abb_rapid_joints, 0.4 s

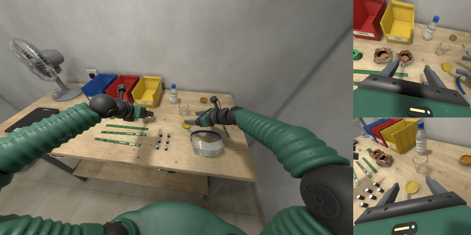R joints 24 14 29 107 57 36 91, 582 -33 260, 51 60 -62, 76 -65 0, 85. L joints 97 38 117 114 128 -46 27, 532 222 323, 68 -10 -73, -15 -99 0, 80. Torso joints 471. Base. Head 6 46. Camera 113 9 740, 69 7 -72, 10 -100 0
T_ROB_R: MoveAbsJ [23.8,14.1,28.6,107.3,56.6,35.6,91.5], vmax, fine, tool0;
T_ROB_R: g_MoveTo 85.2;
T_ROB_L: MoveAbsJ [96.9,37.6,116.6,113.9,128.4,-45.9,27.3], vmax, fine, tool0;
T_ROB_L: g_MoveTo 79.8;
Set_torso [471.5];
Set_base [0.0,0.0,0.0];
Set_head [5.7,45.8];

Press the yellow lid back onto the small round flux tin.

T_ROB_R: MoveAbsJ [22.9,18.3,30.3,106.9,57.9,34.7,85.5], vmax, fine, tool0;
T_ROB_L: MoveAbsJ [97.0,37.6,116.6,113.9,128.4,-45.9,27.3], vmax, fine, tool0;
Set_base [0.1,0.1,0.0];
